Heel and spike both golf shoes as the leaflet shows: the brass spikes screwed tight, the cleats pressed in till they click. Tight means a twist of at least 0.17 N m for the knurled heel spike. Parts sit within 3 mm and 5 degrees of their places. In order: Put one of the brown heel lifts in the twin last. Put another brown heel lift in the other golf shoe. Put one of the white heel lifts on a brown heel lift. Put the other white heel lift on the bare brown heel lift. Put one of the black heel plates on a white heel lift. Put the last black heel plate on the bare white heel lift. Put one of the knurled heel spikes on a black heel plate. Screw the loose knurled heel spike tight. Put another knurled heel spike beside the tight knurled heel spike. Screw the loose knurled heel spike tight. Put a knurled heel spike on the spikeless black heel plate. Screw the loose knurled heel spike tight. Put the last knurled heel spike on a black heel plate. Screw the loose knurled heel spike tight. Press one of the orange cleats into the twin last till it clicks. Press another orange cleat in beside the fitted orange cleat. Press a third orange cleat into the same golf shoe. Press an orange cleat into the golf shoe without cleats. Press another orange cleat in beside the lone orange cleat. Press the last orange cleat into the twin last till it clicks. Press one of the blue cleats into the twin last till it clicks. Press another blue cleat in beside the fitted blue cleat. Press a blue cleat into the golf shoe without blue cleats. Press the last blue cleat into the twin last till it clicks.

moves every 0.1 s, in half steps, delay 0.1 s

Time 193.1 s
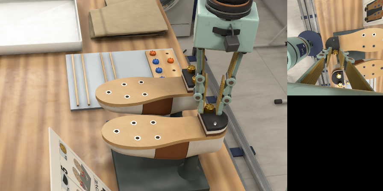C538 R547667462500600500400500502029e635507486

R502500499501418502500
R500500500501418502500
R500500500500416500500
R498500501500416500500
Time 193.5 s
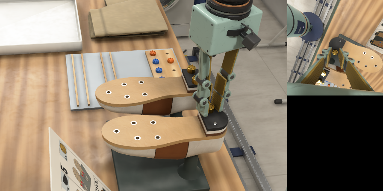C538 R547667462500600500417500445029e635507486

R500500500500418500500
R500500500500418500500
R500500500500436500500
R500500500500468500500
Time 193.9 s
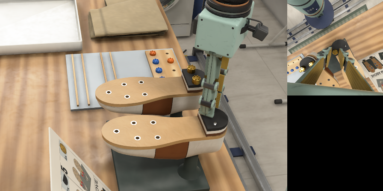C538 R547667462500600500463500407029e635507486

hold
hold
R500500500500500500481
hold
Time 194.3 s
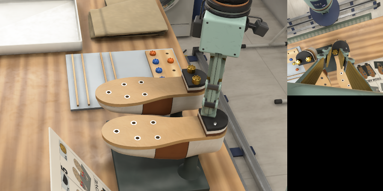C538 R547667462500600500477500403029e635507486

hold
hold
hold
hold
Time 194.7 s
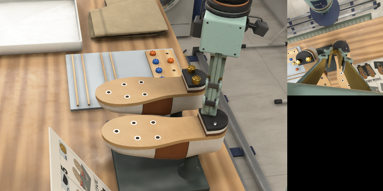C538 R547667462500600500477500403020e635507486

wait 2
R500500500500534500500
R500500500500568500500
R500500500500584500500
R500500500500582500500
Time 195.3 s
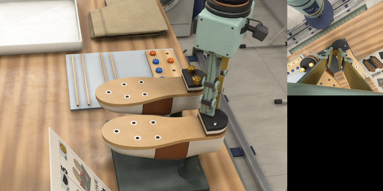C538 R547667462500600500449500414020e635507486

R500502500500582500500
R500502500500582500500
R500502500500584500500
R500502500500584500500
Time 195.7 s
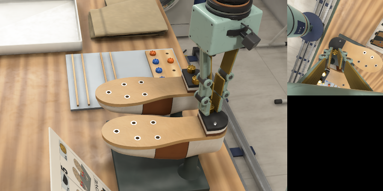C538 R547667462500600500409500458020e635507486

R500502500500584500500
R500502500500582500500
R500502500500582500500
R500502500500584500500
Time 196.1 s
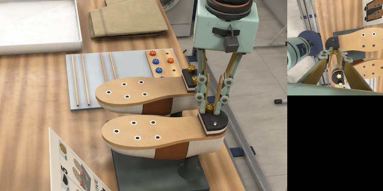C538 R547667462500600500402500518020e635507486

R500502500500584500500
R500502500500584500500
R500502500498582501500
R500502500498582501500
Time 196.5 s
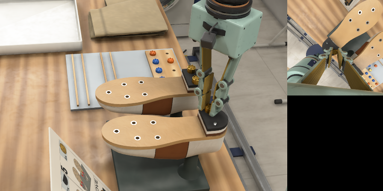C538 R547667462500600500429500571020e634507486

R500502500500582500500
R500502500499584498500
R500502500499584498500
R500502500500584500500
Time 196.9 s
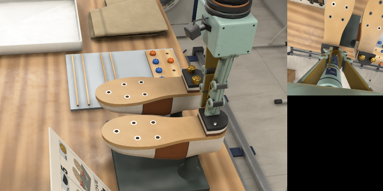C538 R547667462500600500482500598020e634507486

R500502500500582500500
R500502500500582500500
R500502500500582500500
R500502500500582500500
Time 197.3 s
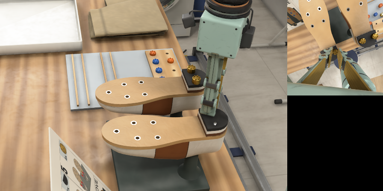C538 R547667462500600500541500591020e634507486

R500502500500584500500
R500502500498584501500
R500502500498582501500
R500502500500582500500
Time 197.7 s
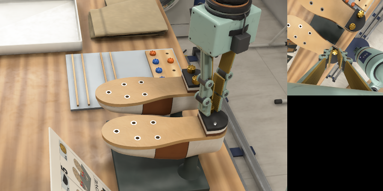C538 R547667462500600500585500552020e634507486

R500502500500584500500
R500502500500584500500
R500502500500582500500
R500502500500582500500
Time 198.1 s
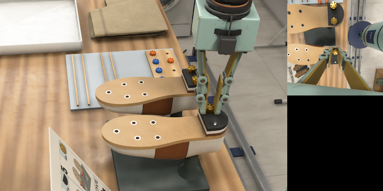C538 R547667462500600500600500494020e634507486

R500502500500584500500
R500502500500584500500
R500502500500582500500
R500502500500582500510
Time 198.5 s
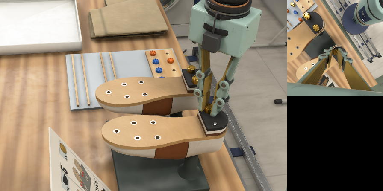C538 R547667462500600500579500438020e634507486

R500502500500562500509
R500502500500530500500
hold
hold
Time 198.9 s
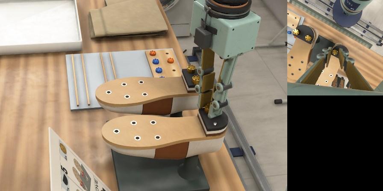C538 R547668462500600500552500415029e634507486

R500500500500478500500
R500500500500446500500
R500500500500424500500
R500500500500416500500
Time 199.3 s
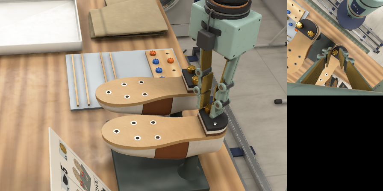C538 R547668462500600500571500430029e634507486

R500500500500416500500
R500500500500416500500
R500500500500416500500
R500500500500418500500
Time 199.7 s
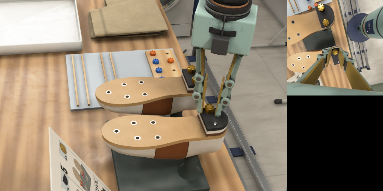C538 R547668462500600500599500484029e634507486

R500500500500418500500
R500500500500416500500
R500500500500418500500
R500500500500418500500
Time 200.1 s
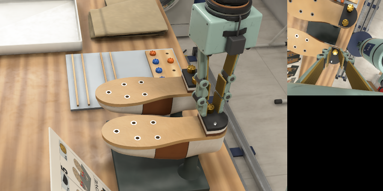C538 R547668462500600500590500543029e634507486

R500500500500418500500
R500500500500416500500
R500500500500416500500
R500500500500418500500
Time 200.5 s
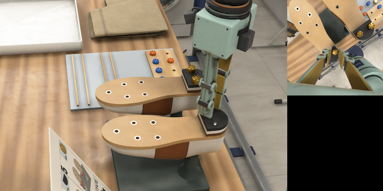C538 R547668462500600500550500586029e634507486

R500500500500418500500
R500500500500418500500
R500500500500416500500
R500500500500416500500
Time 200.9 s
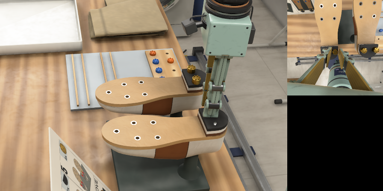C538 R547668462500600500493500600029e634507486

R500500500500418500500
R500500500500418500500
R500500500501416502500
R500500500501416502500
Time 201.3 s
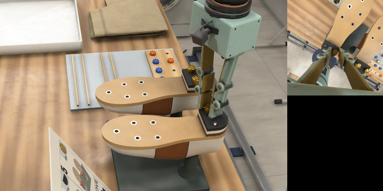C538 R547668462500600499437500578029e634507486

R500500500500418500500
R498500501502418499500
R500500500502416499500
R502500499500416500500
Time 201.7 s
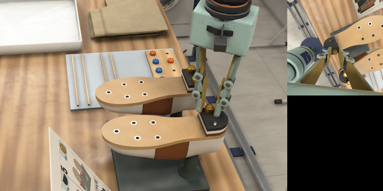C538 R547668462500600500404500528029e634507486

R500500500500418500500
R500500500500418500500
R500500500500418500500
R500500500500418500500
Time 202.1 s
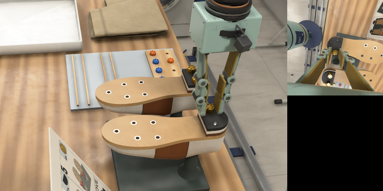C538 R547668462500600500405500469029e634507486

R500500500500418500500
R500500500500416500500
R500500500500416500500
R500500500500416500500
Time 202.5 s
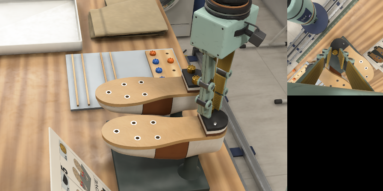C538 R547668462500600500440500420029e634507486

R500500500500428500500
R500500500500458500500
R500500500500486500500
hold
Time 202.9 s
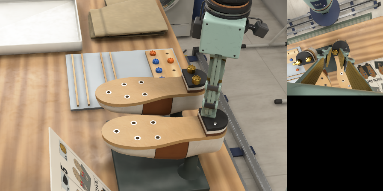C538 R547668462500600500477500403029e634507486

R500500500500502500481
hold
R500500500500500500500
hold
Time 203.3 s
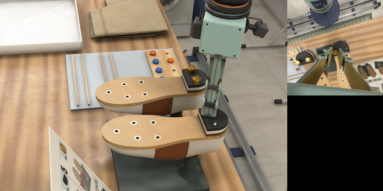C538 R547668462500600500477500403021e634507486

hold
hold
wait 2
R500500500500534500500
R500500500500568500500
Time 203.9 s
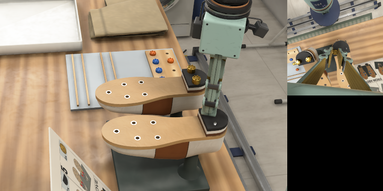C538 R547668462500600500475500403020e634507486

R500500500500584500500
R500500500500582500500
R500500500500582500500
R500500500500584500500
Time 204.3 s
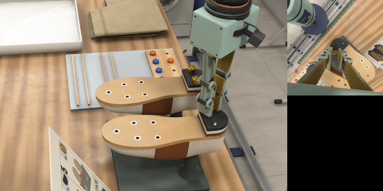C538 R547668462500600500426500433020e634507486

R500500500500584500500
R500500500500584500500
R500500500500584500500
R500500500500582500500
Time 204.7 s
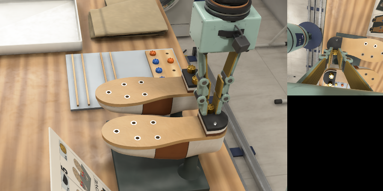C538 R547668462500600500401500488020e634507486

R500500500500582500500
R500500500500582500500
R500500500500584500500
R500500500500584500500
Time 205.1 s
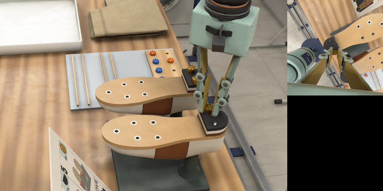C538 R547668462500600500411500546020e634507486

R500500500500584500500
R500500500500582500500
R500500500500572500500
R500498500500562500500
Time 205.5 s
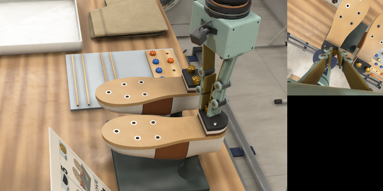C538 R547668462500600500453500588020e634507486

R500498500500554500500
R500498500500552500500
R500498500500552500500
R500498500500552500500
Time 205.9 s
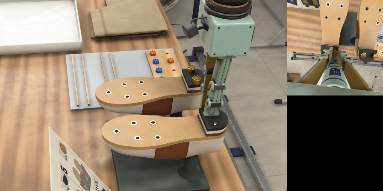C538 R547668462500600500490500600020e634507486

R500498500500552500500
R500498500500554500500
R500498500500554500500
R500500500500554500500
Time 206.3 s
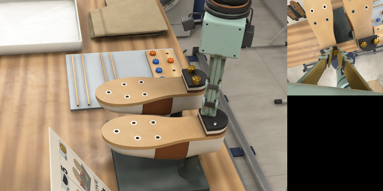C538 R547668462500600500527500596021e634507486

R500500500500554500500
R500500500500554500500
R500500500500552500500
R500500500500552500500
